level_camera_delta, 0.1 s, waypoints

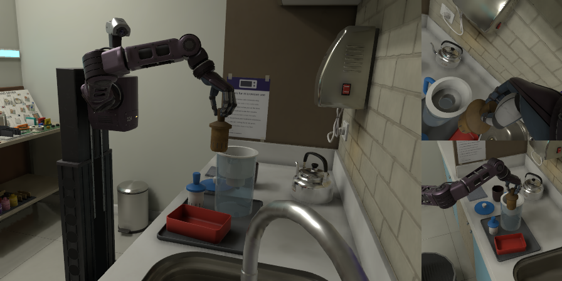R 37 140 934, 0 100 0, 97 0 -25, 17, tips 13 24 105, 19 53 106, 3 54 105, -10 46 103, -23 48 92. Camera 1360, 1 23 97, 100 -4 0

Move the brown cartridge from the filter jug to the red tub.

R461550452500500500486t501511497i499491497m500496498r500500500l500500500
